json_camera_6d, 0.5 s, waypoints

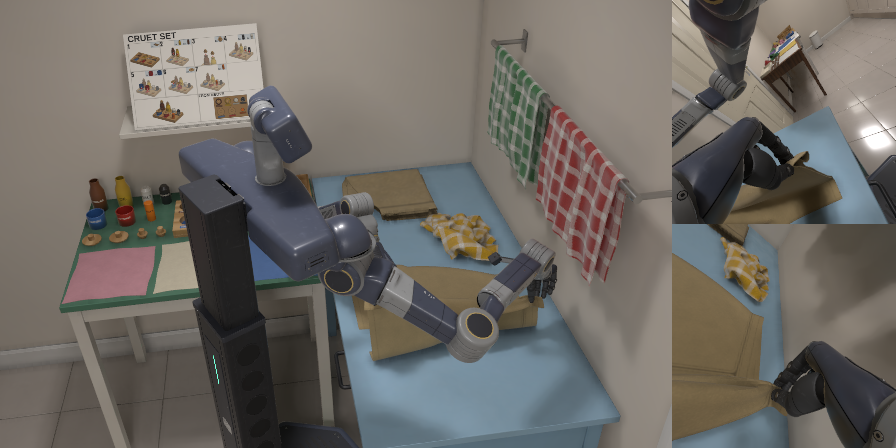R 521 185 1826, 13 83 54, 33 -55 77, 1, tips 17 32 125, 21 48 125, 5 49 126, -12 47 122, -28 49 109. L 99 187 1722, 11 90 42, -34 -36 87, 0, tips 13 -36 125, 20 -50 125, 8 -50 126, -13 -48 122, -28 -49 109. Base. Camera 2117, -4 -82 -57
{"right": {"position": [0.521, 0.185, 1.826], "rotation": [-0.936, -0.078, 0.343, 0.327, -0.549, 0.769], "gripper": 0.001, "thumb": [0.017, 0.032, 0.125], "index": [0.021, 0.048, 0.125], "middle": [0.005, 0.049, 0.126], "ring": [-0.012, 0.047, 0.122], "little": [-0.028, 0.049, 0.109]}, "left": {"position": [0.099, 0.187, 1.722], "rotation": [-0.935, 0.235, -0.265, -0.337, -0.361, 0.869], "gripper": 0.000, "thumb": [0.013, -0.036, 0.125], "index": [0.020, -0.050, 0.125], "middle": [0.008, -0.050, 0.126], "ring": [-0.013, -0.048, 0.122], "little": [-0.028, -0.049, 0.109]}, "base": [0.000, 0.000, 0.000]}

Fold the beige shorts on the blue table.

{"right": {"position": [0.521, 0.179, 1.829], "rotation": [-0.935, -0.073, 0.346, 0.327, -0.552, 0.767], "gripper": 0.000, "thumb": [0.020, 0.072, 0.105], "index": [0.019, 0.026, 0.114], "middle": [0.005, 0.037, 0.119], "ring": [-0.012, 0.047, 0.122], "little": [-0.027, 0.049, 0.109]}, "left": {"position": [0.097, 0.172, 1.727], "rotation": [-0.932, 0.235, -0.275, -0.344, -0.344, 0.873], "gripper": 0.000, "thumb": [0.020, -0.075, 0.104], "index": [0.019, -0.030, 0.115], "middle": [0.005, -0.038, 0.119], "ring": [-0.013, -0.047, 0.121], "little": [-0.028, -0.049, 0.109]}, "base": [0.000, 0.000, 0.000]}
